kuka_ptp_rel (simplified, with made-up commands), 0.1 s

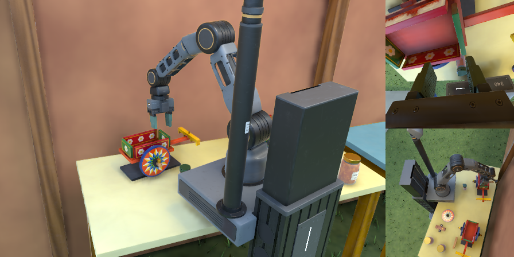R joints -10 26 106 7 59 13, 457 90 950, -21 6 -98, -12 -99 -4, 52. Torso joints 507. Base. Camera -680 787 1585, 72 -54 -44, -59 -81 4

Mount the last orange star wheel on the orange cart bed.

PTP_REL {A1 3.47, A2 -0.41, A3 1.44, A4 -0.30, A5 1.04, A6 -2.38}
GRIP(52.2)
